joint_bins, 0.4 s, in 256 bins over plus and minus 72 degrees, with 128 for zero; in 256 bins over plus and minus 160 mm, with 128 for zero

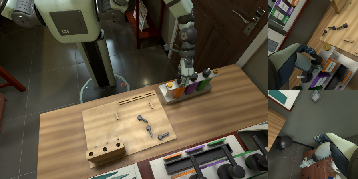R joints 169 37 41 88 78 -26 -37, 475 -329 1239, 1 0 -100, 96 -29 0, 81, tips 13 -10 103, 18 89 104, 3 90 105, -11 90 102. L joints 153 29 -55 108 -37 -8 -42, 401 509 944, -1 -1 -100, -100 -3 1, 45, tips 13 -10 105, 20 -68 105, 5 -68 106, -8 -34 54. Torso joints 698. Base. Camera 812 277 1536, -54 1 -84, 7 100 -3

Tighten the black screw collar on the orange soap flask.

128 128 128 128 128 128 128 255 128 128 128 128 128 128 128 128 128 128 128 128 118 99 147 144 179 150 225 86 128 122 128 128 134 128 128 134 128 128 128 128 128 128 128 128
